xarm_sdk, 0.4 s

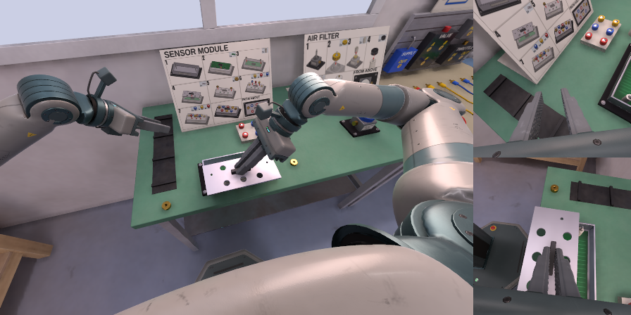R 385 -108 953, 1 56 -83, 100 -2 0, 10. L 590 101 988, 42 -51 -75, -77 -64 0, 34. Camera 126 -21 1373, 57 -17 -80, -28 -96 0
right.set_servo_cartesian([385.2, -108.2, 953.4, -179.8, -33.8, 88.6])
right.set_gripper_position(64)
left.set_servo_cartesian([590.1, 100.6, 987.8, 179.7, -41.2, -50.0])
left.set_gripper_position(224)

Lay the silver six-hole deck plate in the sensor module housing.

right.set_servo_cartesian([424.9, -108.0, 950.0, -179.8, -34.3, 88.6])
right.set_gripper_position(0)
left.set_servo_cartesian([590.1, 100.7, 987.8, 179.7, -41.3, -50.0])
